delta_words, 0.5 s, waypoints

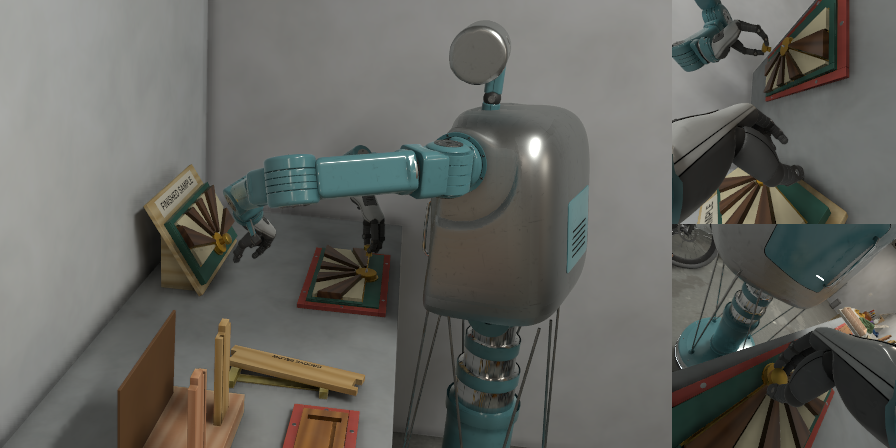R 137 683 1773, 0 100 0, 34 0 -94, 23, tips 15 27 124, 24 64 125, 6 65 125. L -160 666 1609, -41 88 26, -66 -8 -75, 26, tips 15 -18 124, 15 -75 126, 7 -44 74. Base. Camera 1529, 2 34 94, 100 -7 0

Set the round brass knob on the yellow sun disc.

R left 6 down 11 near 44 ccw 14 close 15t500510497i499495499m500495498 L right 0t500500500i500500500m500500499 B500500500
